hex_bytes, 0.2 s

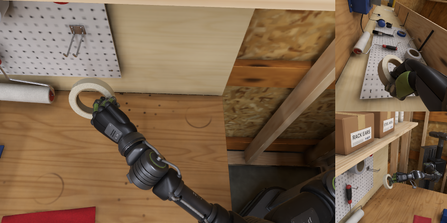R -142 595 335, -5 42 90, -87 -46 17, 11, tips 16 38 112, 24 64 113, 5 65 114, -12 48 55, -26 46 51. Camera 806, 1 88 48, 100 -2 0

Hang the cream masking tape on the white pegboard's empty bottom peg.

71894381070766C7EFFFF800800800800800800800800800800800800800800800
